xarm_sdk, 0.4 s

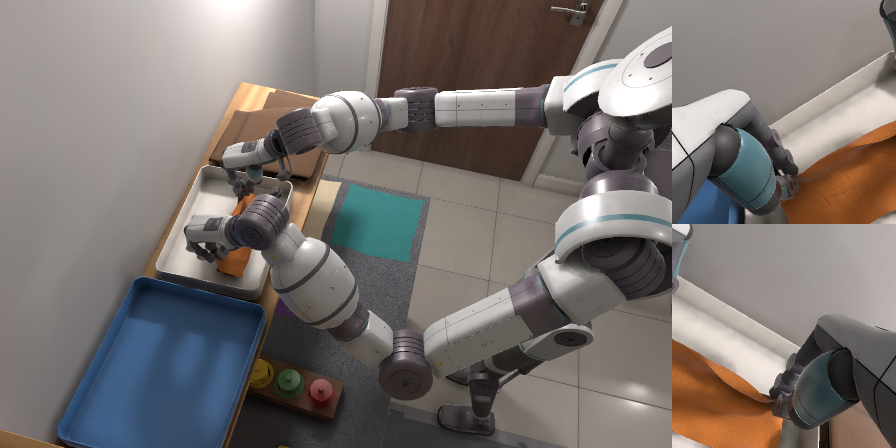R 810 74 402, 12 4 -99, 99 0 12, 0, tips 20 44 154, 31 58 153, 5 57 152. L 814 264 404, 12 -3 -99, -99 1 -12, 0, tips 22 -39 152, 30 -56 153, 6 -55 151. Base. Camera 420 898 1522, 10 -57 -82, -97 -23 4
right.set_servo_cartesian([810.2, 74.2, 402.2, 172.8, -2.1, 90.1])
right.set_gripper_position(0)
right.move_thumb(19.9, 44.1, 153.8)
right.move_index(31.1, 58.1, 153.5)
right.move_middle(4.7, 56.6, 152.5)
left.set_servo_cartesian([813.8, 264.5, 403.7, -172.9, -1.9, -90.5])
left.set_gripper_position(0)
left.move_thumb(21.6, -39.4, 152.0)
left.move_index(30.1, -56.3, 152.8)
left.move_middle(6.5, -55.5, 151.3)
base.move(0.0, 0.0, 0.0)

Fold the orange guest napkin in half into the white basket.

right.set_servo_cartesian([825.9, 73.6, 380.4, 177.4, -2.0, 89.9])
right.move_thumb(24.8, 78.1, 139.9)
right.move_index(27.9, 40.2, 145.1)
right.move_middle(6.6, 49.9, 149.0)
left.set_servo_cartesian([829.3, 264.4, 381.7, -177.5, -1.7, -90.4])
left.move_thumb(24.2, -65.5, 142.7)
left.move_index(28.1, -40.4, 144.8)
left.move_middle(6.9, -51.3, 149.1)
base.move(0.0, -0.1, 0.0)
